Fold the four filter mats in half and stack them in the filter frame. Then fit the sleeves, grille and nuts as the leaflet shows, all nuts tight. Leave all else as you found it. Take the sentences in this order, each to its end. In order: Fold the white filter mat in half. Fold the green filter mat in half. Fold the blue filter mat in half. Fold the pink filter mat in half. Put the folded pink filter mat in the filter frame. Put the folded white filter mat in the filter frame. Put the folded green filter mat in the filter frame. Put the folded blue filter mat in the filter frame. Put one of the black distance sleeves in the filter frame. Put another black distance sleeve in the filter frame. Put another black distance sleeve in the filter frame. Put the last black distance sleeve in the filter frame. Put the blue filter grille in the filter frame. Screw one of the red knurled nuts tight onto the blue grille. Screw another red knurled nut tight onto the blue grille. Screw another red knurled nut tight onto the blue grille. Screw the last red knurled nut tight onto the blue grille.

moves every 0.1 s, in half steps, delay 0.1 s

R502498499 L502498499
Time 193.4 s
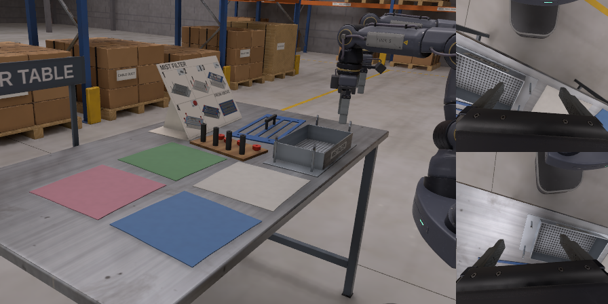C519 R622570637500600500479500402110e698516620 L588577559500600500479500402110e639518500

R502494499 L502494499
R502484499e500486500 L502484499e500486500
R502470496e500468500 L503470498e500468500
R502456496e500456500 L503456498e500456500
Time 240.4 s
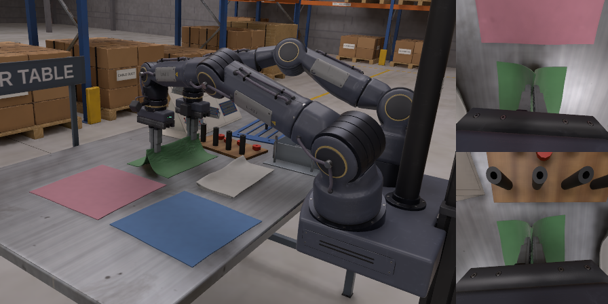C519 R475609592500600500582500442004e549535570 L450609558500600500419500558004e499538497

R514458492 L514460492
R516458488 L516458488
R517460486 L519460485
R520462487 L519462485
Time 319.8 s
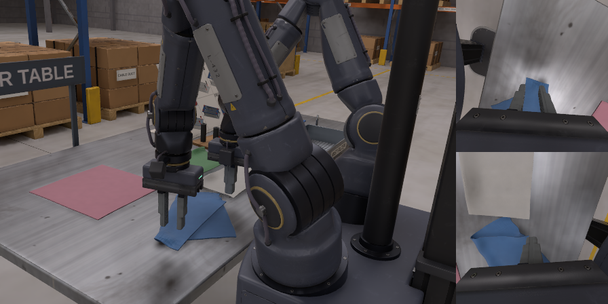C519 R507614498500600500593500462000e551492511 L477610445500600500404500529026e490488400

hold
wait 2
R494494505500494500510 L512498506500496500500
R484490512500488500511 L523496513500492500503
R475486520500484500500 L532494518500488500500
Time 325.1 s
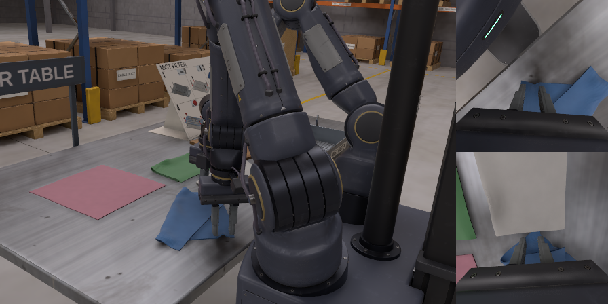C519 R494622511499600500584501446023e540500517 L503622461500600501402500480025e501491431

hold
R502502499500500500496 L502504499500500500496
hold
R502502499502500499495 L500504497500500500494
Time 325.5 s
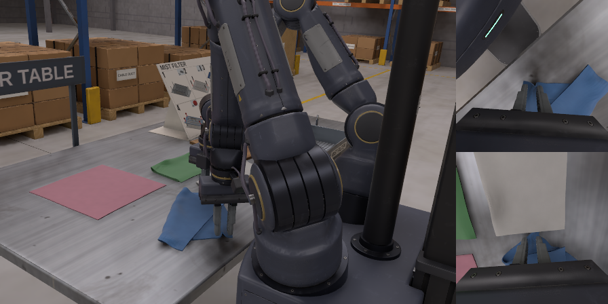C519 R493622511499600500584501446015e540500517 L503622461500600500402500480017e501491431

hold
R502504499500500500497 L502502496500500500497
hold
R503502500500500500497 L502504499500500500497
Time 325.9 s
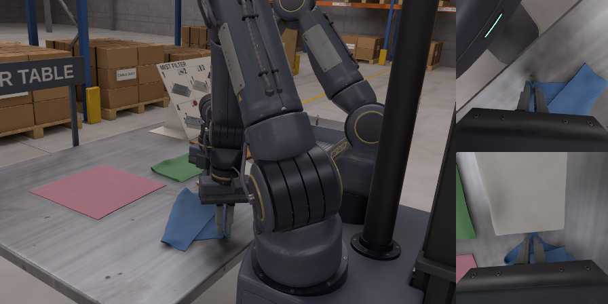C519 R493622511499600500584501446007e540500517 L503622461500600501402500480008e502491431

hold
hold
R503504498
hold
L500504497499498498490
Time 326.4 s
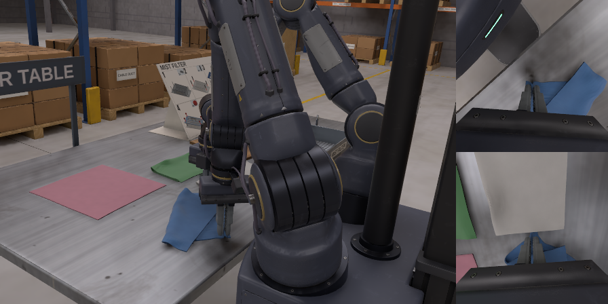C519 R493622511499600500584501446004e540500517 L504622461500600501402500480005e502491431

hold
L502504499500500500500
hold
L500502497
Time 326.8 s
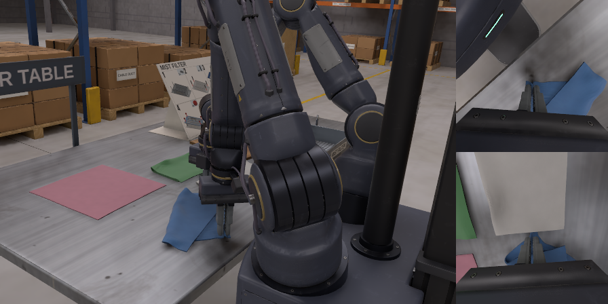C519 R493622511499600500584501446004e540500517 L504622461500600500402500480004e501491431

R503502500
L502504499
hold
R503504498
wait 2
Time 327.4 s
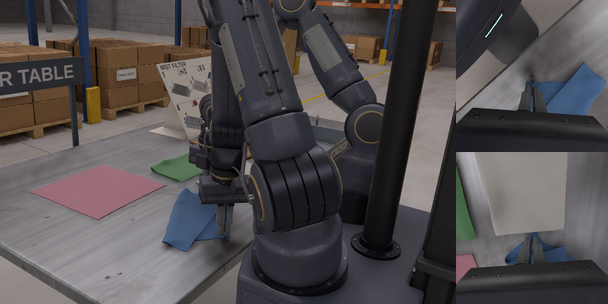C519 R493622511499600500584501446004e540500517 L503622461500600500402500480004e502491431

R501502492 L499502488
R498500484 L495498481
R497496477499502498500 L492496473499500498500
R496494475 L489494473499502498500
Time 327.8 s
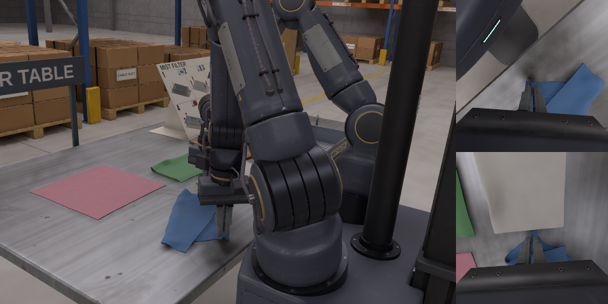C519 R493622509499600500584501446004e539500516 L503622459500600501402500480004e501491430

R494492477 L490490475
R495490481502502499500 L491486479500502500500
R496486485 L491484482500504500500
R496484488500504500500 L489482483
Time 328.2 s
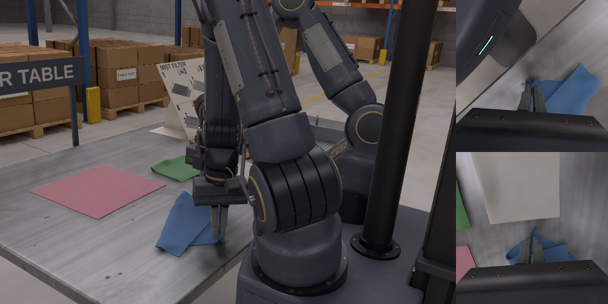C519 R492620505501600500583500445004e538500514 L500620455500600500402500482004e499489424

R495480491 L486478486500504500500
R497478492500504500500 L486476488500506500500
R497476492500506500500 L484472490500508500500
R495472494500508500500 L481468492500508500500
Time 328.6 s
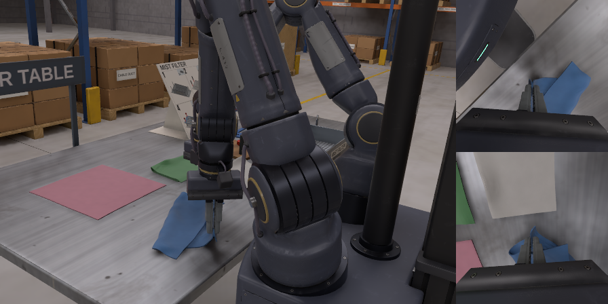C519 R491616503501600500582500443004e540498512 L497615452501600500401501486004e498487417

R495468494500508500500 L479464493500510500500
R496466495500510500500 L478462495500510500500
R496464495500510500500 L476460496500512500500
R495460497500510500500 L475458497500512500500
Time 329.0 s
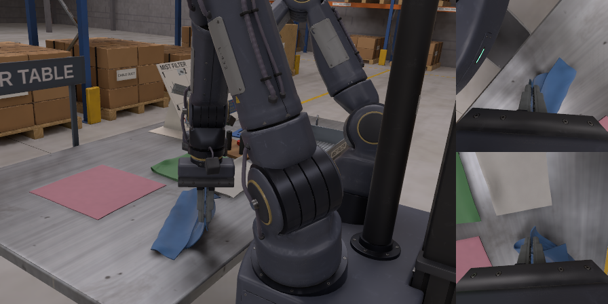C519 R490610502501600500578500437004e543495511 L493608451501600500400501492004e497485407

R495458497500512500500 L476456499500512500500
R496458495500512500500 L474458500500512500500
R498458497500512500500 L474460500500512500500
R496458498500512500500 L474460500500514500500
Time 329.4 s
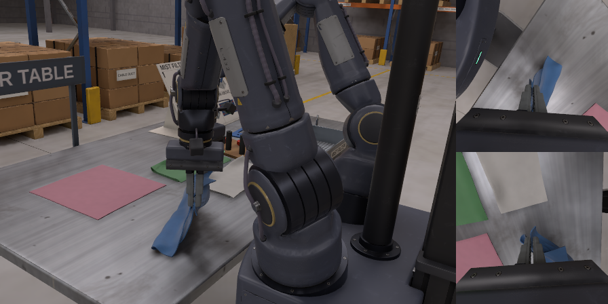C519 R488601502501600500573500431004e547493510 L487599451501600500400501501004e498484398

R496460498500512500500 L474460500498514501500
R494462499500512500500 L473460501498512501500
R496460501500514500500 L471460502500514500500
R496460501500514500500 L471460502500514500500
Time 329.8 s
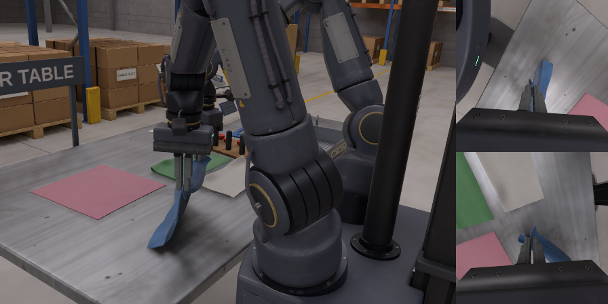C519 R487593502500600500566500425004e551490508 L481591451501600500401501510004e499483393

R494458499500514500500 L470460504500514500500
R494458499500516500500 L468460505500516500500
R494458502500516500500 L468460505500516500500
R492460503500514500500 L469462506501514502500
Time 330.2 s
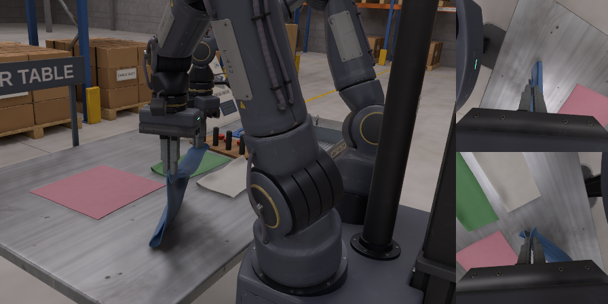C519 R485585502500600500558499419004e554489507 L474582452501600500402501521004e499483390

R491460502500514500500 L468462508501514502500
R491462502502514499500 L469464509500514500500
R492462503502514499500 L467466510500514500500
R491464505500514500500 L469468512500512500500
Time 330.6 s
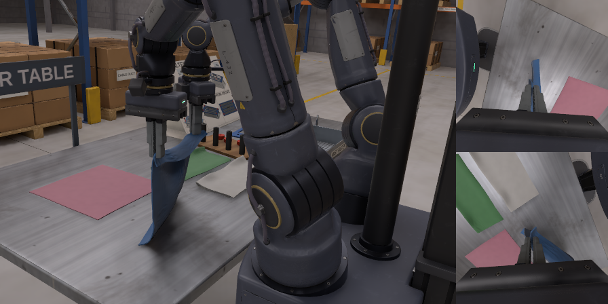C519 R483576503501600500549500413004e555488506 L467575454501600500405501531004e499484389

R491466505500514500500 L470470511500512500500
R491468505500512500500 L472470512500512500500
R491470505501512502500 L473472514501510502500
R489472506501510502500 L471474515501510502500
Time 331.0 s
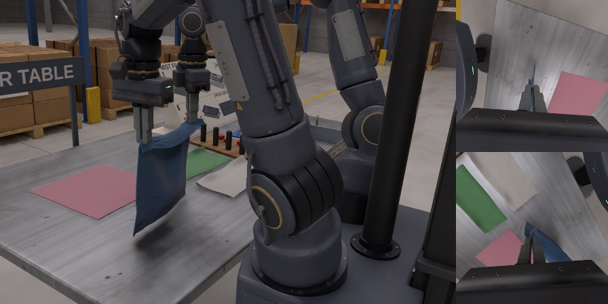C519 R481569504501600500541499409004e555487505 L460568456501600500408501539004e497484391

R488474507500510500500 L472476512500508500500
R486474508500510500500 L470478514500508500500
R485476510500508500500 L471478515500508500500
R483476508500508500500 L473478514498508501500
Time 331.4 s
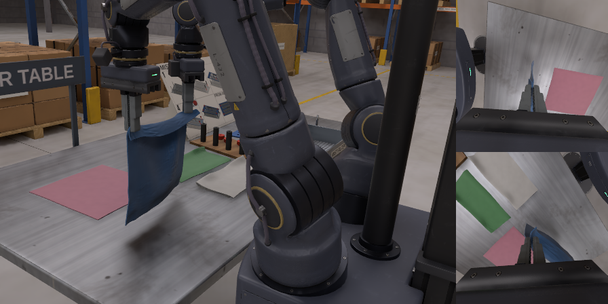C519 R478564505501600500534500406004e554487505 L454564460501600500410501544004e494485394

R482480509500508500500 L474480515501508502500
R483480511500508500500 L474482515501508502500
R483482511500506500500 L476484514500506500500
R483484511500506500500 L477484513500506500500
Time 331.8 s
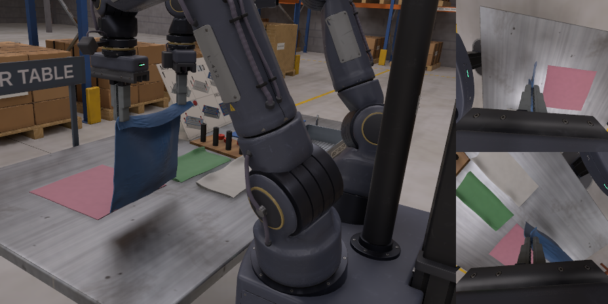C519 R474560508501600500529499404004e551489504 L448560463501600500413500549004e491487398

R483484511501506502500 L477486513
R485486510501506502500 L477486513501504502500
R485486510 L479488512500504500500
R485488510500504500500 L481488512500506500500
